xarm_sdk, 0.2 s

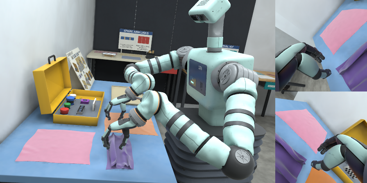R 467 28 91, 10 -1 -99, 99 -6 10, 30, tips 13 18 104, 17 60 105, 4 61 105. L 483 260 90, 10 -1 -100, -99 7 -10, 30, tips 13 -18 104, 18 -60 105, 4 -61 105. Base. Camera 566 956 488, -19 -94 -28, -98 17 11
right.set_servo_cartesian([466.5, 28.2, 90.7, 174.2, -0.1, 86.4])
right.set_gripper_position(319)
right.move_thumb(13.0, 17.8, 104.2)
right.move_index(17.5, 60.5, 105.1)
right.move_middle(3.9, 60.7, 105.5)
left.set_servo_cartesian([482.6, 259.7, 89.9, -174.4, 0.0, -94.0])
left.set_gripper_position(319)
left.move_thumb(13.0, -17.8, 104.1)
left.move_index(17.7, -60.4, 105.3)
left.move_middle(3.9, -60.9, 105.3)
base.move(0.0, 0.0, 0.0)

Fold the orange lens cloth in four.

right.set_servo_cartesian([466.6, 29.4, 90.4, 174.2, -0.1, 86.4])
right.set_gripper_position(320)
right.move_thumb(12.9, 18.1, 104.1)
right.move_middle(3.1, 61.6, 105.5)
left.set_servo_cartesian([482.7, 260.9, 89.3, -174.3, 0.0, -94.0])
left.set_gripper_position(324)
left.move_thumb(12.9, -17.8, 104.1)
left.move_index(17.8, -60.9, 105.9)
left.move_middle(3.1, -61.1, 104.6)
base.move(0.0, -13.1, -0.2)
